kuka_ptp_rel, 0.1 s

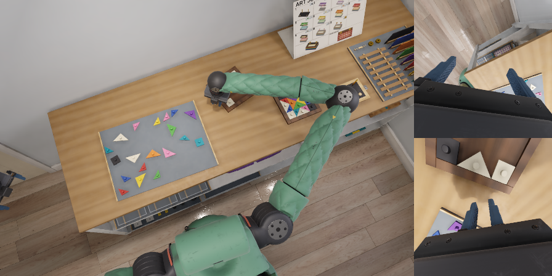R joints 118 55 -118 116 -78 80 -80, 685 -278 858, 0 -1 -100, -69 -73 1, 24. L joints 132 87 -106 109 -79 114 -108, 559 632 1044, 0 0 -100, 74 -67 0, 110. Torso joints 461. Camera 102 7 2222, 30 -12 -95, -38 -92 -1

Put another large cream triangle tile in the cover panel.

R: PTP_REL {A1 -0.57, A2 -2.11, A3 0.56, A4 -0.15, A5 0.27, A6 -0.76, A7 2.09}
L: PTP_REL {A1 -0.02, A2 0.06, A3 -0.02, A4 0.10, A5 -0.03, A6 -0.05, A7 0.04}
SET_torso({t1 1.1})
